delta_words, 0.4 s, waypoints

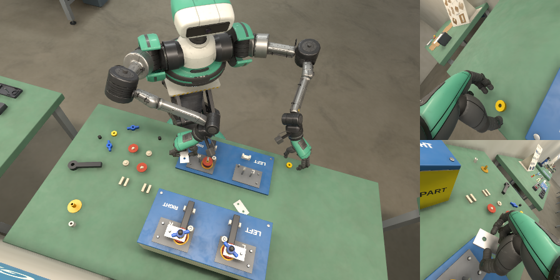R -34 891 467, 0 100 -2, -99 0 -12, 19, tips 17 23 107, 17 69 108, 6 45 63, -10 43 56, -22 42 51. L 450 944 488, -1 100 -1, -70 0 71, 57, tips 15 -11 124, 24 -83 125, 6 -83 125, -10 -40 66, -22 -40 59. Base. Camera 990, 7 85 52, 100 -8 0

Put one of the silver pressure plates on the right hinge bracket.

R right 34 up 9 away 4 ccw 25 close 15t500510496i502488495m500500500r500500500l500500500 L right 0 open 1t500500500i500500500m500500500r500500500l500500499 B500500500
